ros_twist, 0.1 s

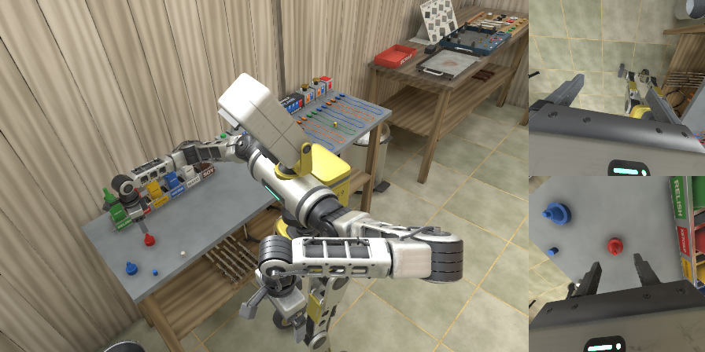R 463 -413 105, -1 0 -100, -7 -100 0, 58. L 303 317 361, 0 0 -100, 0 -100 0, 110. Base. Camera 492 656 1095, -36 -66 -65, -83 54 -9

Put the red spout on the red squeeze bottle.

right_twist: {linear: {x: 0.005, y: 0.013, z: -0.059}, angular: {x: 0.00, y: 0.03, z: 0.19}}
right_gripper: {position: 0.058}
left_twist: {linear: {x: 0.000, y: 0.000, z: 0.000}, angular: {x: 0.00, y: 0.00, z: 0.00}}
left_gripper: {position: 0.110}
cmd_vel: {linear: {x: 0.000, y: 0.000}, angular: {z: 0.00}}
